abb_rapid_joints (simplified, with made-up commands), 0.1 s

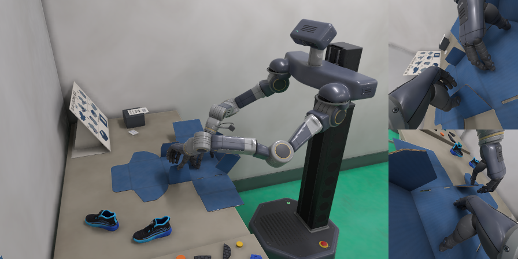R joints 21 58 -68 86 42 -70 19, 554 -3 -4, 2 0 -100, 83 56 2, 96, tips 15 -12 123, 21 106 124, 4 106 125, -13 107 121, -28 104 102. L joints 14 72 -50 38 88 -65 -82, 701 58 46, 37 -15 -92, -8 98 -19, 26, tips 14 -25 124, 21 -66 125, 4 -67 125, -12 -67 122, -28 -68 109. Torso joints 470. Base. Camera 943 1203 816, -24 -86 -46, -96 28 -2
T_ROB_R: MoveAbsJ [20.8,58.2,-67.9,85.5,42.3,-70.4,19.1], v10, fine, tool0;
T_ROB_R: g_MoveTo 96.0;
T_ROB_R: Set_thumb [14.9,-12.5,122.9];
T_ROB_R: Set_index [21.2,105.8,124.0];
T_ROB_R: Set_middle [4.2,106.4,125.1];
T_ROB_R: Set_ring [-12.5,106.6,121.4];
T_ROB_R: Set_little [-28.1,104.0,102.4];
T_ROB_L: MoveAbsJ [13.6,72.0,-49.7,38.1,88.1,-65.4,-82.4], v10, fine, tool0;
T_ROB_L: g_MoveTo 26.5;
T_ROB_L: Set_thumb [14.3,-25.1,124.1];
T_ROB_L: Set_index [20.9,-66.3,125.5];
T_ROB_L: Set_middle [4.1,-66.8,125.1];
T_ROB_L: Set_ring [-12.4,-66.5,121.7];
T_ROB_L: Set_little [-27.5,-67.9,109.1];
Set_torso [469.9];
Set_base [0.0,0.0,0.0];

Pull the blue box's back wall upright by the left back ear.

T_ROB_R: MoveAbsJ [18.5,59.0,-68.3,80.4,45.4,-72.6,17.3], v300, fine, tool0;
T_ROB_R: g_MoveTo 95.6;
T_ROB_R: Set_thumb [15.0,-12.7,122.3];
T_ROB_R: Set_index [21.1,105.7,124.0];
T_ROB_R: Set_middle [4.6,101.4,128.8];
T_ROB_R: Set_ring [-12.5,106.4,121.1];
T_ROB_R: Set_little [-27.9,103.6,102.7];
T_ROB_L: MoveAbsJ [13.2,74.6,-50.3,34.7,88.3,-70.7,-87.7], v150, fine, tool0;
T_ROB_L: g_MoveTo 18.9;
T_ROB_L: Set_thumb [15.4,-29.1,124.1];
T_ROB_L: Set_index [20.9,-61.3,125.5];
T_ROB_L: Set_middle [4.1,-61.9,125.1];
T_ROB_L: Set_ring [-12.4,-61.5,121.7];
T_ROB_L: Set_little [-27.5,-62.9,109.0];
Set_torso [468.6];
Set_base [0.0,-0.1,0.0];
